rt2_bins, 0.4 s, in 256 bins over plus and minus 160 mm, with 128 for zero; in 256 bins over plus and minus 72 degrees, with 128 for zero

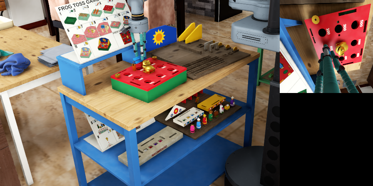R 548 389 142, 0 0 -100, -83 -55 0, 29. Base. Camera -751 1508 816, 68 -57 -46, -67 -74 -8

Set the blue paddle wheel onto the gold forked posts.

0 128 128 125 128 127 129 255 128 128 128
